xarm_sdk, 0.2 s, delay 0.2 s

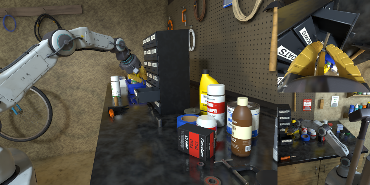R 758 74 200, 68 7 -73, -71 30 -64, 11. Camera 86 -630 324, 66 73 -20, 73 -68 -8
arm.set_servo_cartesian([757.7, 73.7, 200.3, -138.8, 14.8, -100.3])
arm.set_gripper_position(90)

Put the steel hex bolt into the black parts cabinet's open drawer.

arm.set_servo_cartesian([763.0, 78.8, 196.7, -138.5, 15.0, -100.1])
arm.set_gripper_position(74)
